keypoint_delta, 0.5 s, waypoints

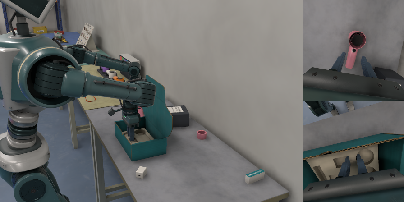R -101 677 1268, 0 100 -1, -39 1 92, 20. L -74 625 1569, 8 98 18, 98 -11 15, 48. Base. Camera 706, 0 36 93, 100 1 0

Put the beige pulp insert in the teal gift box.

R500499499507501489496501516 L502516500 B499500500
